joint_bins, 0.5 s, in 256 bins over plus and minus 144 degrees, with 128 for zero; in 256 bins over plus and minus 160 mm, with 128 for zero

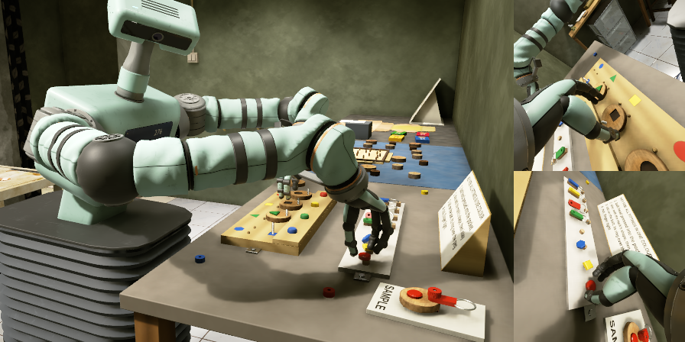R joints 95 59 -62 76 114 -69 7, 698 -166 836, 0 0 -100, 67 74 0, 27, tips 13 19 104, 20 59 105, 5 59 105. L joints 96 60 -59 109 126 -74 -1, 506 46 857, 0 0 -100, 0 100 0, 61, tips 12 -2 104, 21 -76 105, 5 -76 105. Torso joints 90. Base. Camera 776 -846 1118, -35 91 -23, 93 37 1

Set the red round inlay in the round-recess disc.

127 128 128 128 128 129 128 76 128 130 128 128 125 128 128 125 128 128 128 128 128 128 128 128 192 128 128 128 128 128 128 128 128 128 128 128 128 128
